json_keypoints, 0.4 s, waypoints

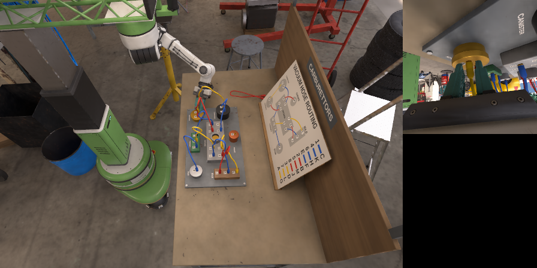R 509 90 66, -28 -61 -74, 91 -42 0, 23. Base. Camera 593 -786 1125, -5 55 -84, 100 0 -7
{"arm": {"points": [542.9, 163.9, 154.2, 489.4, 99.3, 65.8, 528.1, 81.3, 65.8]}, "base": [0.0, 0.0, 0.000]}

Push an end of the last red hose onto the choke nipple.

{"arm": {"points": [545.1, 169.6, 160.6, 489.8, 105.7, 72.3, 532.1, 86.1, 72.3]}}
